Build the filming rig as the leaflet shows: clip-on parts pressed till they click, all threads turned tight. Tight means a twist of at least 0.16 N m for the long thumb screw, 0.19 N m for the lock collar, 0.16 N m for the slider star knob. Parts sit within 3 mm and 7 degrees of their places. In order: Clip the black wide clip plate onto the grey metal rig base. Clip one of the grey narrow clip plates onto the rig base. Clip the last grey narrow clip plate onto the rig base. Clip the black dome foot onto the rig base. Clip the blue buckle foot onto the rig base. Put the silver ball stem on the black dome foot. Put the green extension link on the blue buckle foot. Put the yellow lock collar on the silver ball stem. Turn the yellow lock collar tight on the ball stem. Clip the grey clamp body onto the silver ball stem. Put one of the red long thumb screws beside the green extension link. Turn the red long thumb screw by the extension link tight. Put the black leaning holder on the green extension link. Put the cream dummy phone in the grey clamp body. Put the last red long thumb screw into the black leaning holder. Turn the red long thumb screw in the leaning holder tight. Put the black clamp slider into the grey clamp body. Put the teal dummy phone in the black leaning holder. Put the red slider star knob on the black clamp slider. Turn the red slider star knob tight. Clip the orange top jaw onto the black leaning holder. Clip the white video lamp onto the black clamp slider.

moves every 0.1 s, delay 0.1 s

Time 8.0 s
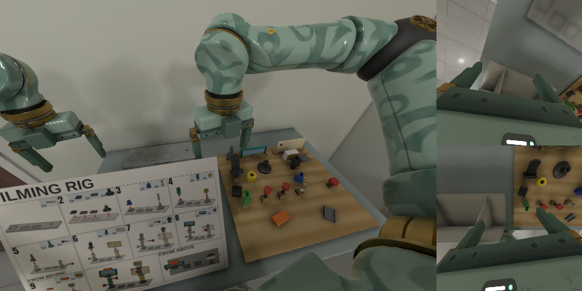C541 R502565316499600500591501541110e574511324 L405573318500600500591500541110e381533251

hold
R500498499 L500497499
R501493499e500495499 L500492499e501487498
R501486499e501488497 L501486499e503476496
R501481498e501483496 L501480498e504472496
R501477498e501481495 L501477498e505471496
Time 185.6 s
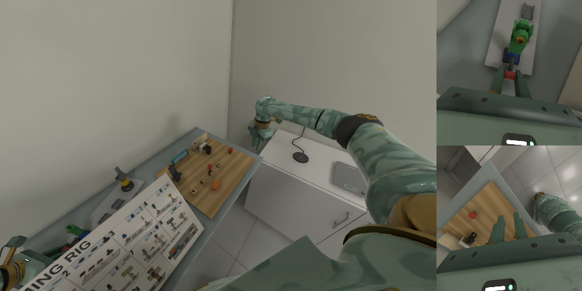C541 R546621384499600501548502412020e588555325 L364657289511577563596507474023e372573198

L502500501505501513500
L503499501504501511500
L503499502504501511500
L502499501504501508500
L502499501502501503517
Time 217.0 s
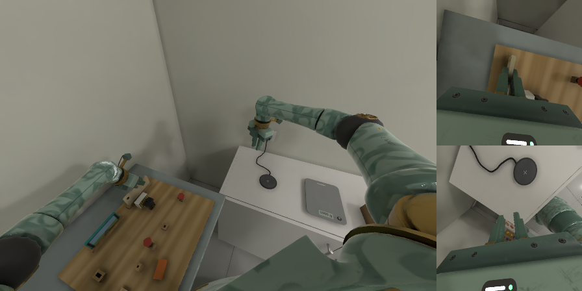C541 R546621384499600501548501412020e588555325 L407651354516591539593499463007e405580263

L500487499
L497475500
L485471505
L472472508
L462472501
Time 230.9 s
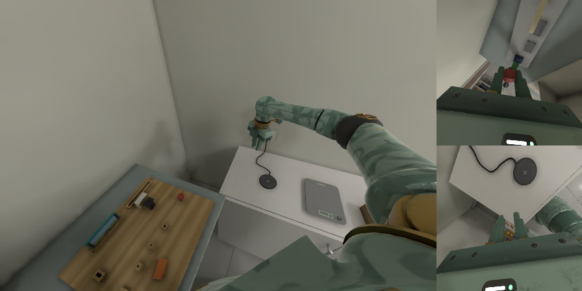C541 R546621384499600501548501412020e588555325 L339618211474591467596527500023e375529171

L501548500
L502544499
L501531493
L500516488
L501506491
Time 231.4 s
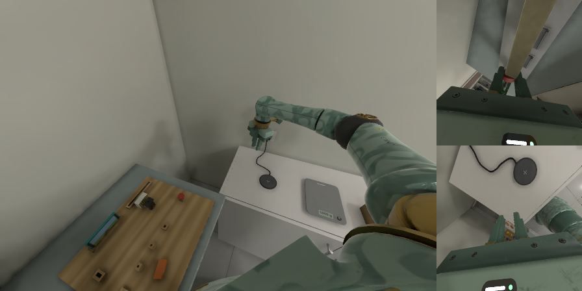C541 R546621384499600501548501412020e588555325 L339642209474591467596527499023e371541178

hold
hold
hold
L500500500
hold
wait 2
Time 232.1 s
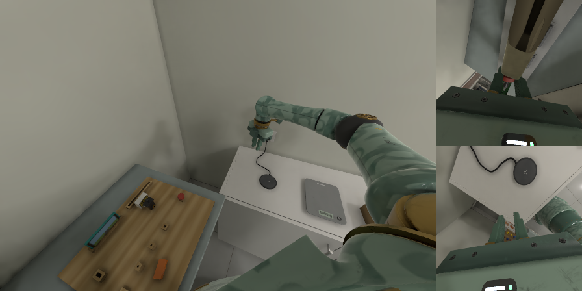C541 R546621384499600501548501412020e588555325 L339644207474591468596527499023e371541178

hold
L500499500500500499500
L500498500500501497500
L499498499500501496500
L499499496500500498500
L500499495
L501500494
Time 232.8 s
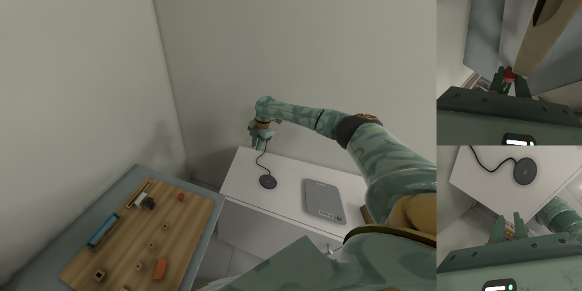C541 R546621384499600501548501412020e588555325 L339643206478592468597523498023e371541177

L500500494
L500499494
L500499494
L500500495
L501500494
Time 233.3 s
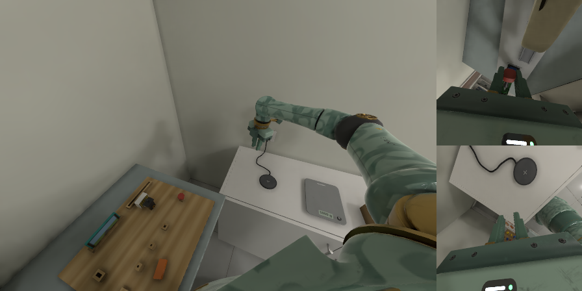C541 R546621384499600501548501412020e588555325 L339643203477592468597523499023e371539176

L501500494
L500500494
L500500494
L500500494
L500499495
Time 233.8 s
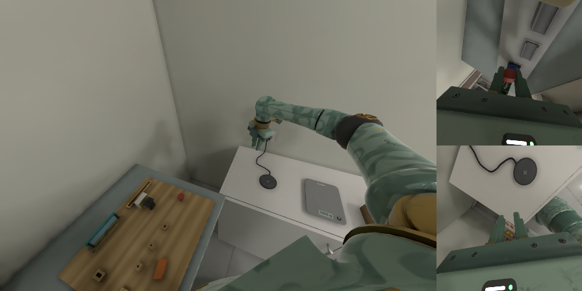C541 R546621384499600501548501412020e588555325 L339643200477592468597523498023e372538176

L500499496
L500500498
hold
hold
L501500498499500489500
L502500498499500478500
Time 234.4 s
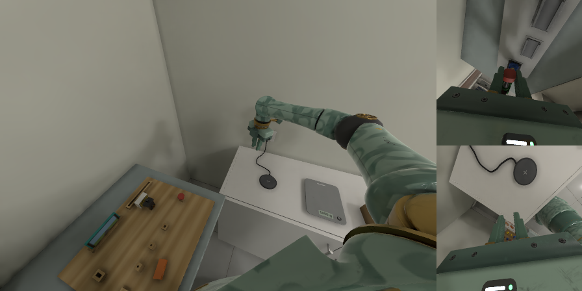C541 R546621384499600501548501412020e588555325 L339643199478592468597523499023e372537175

L501500498499500474500
L502500498499501473500
L502500498499501473500
L502500499499501476500
L502500499500501485500
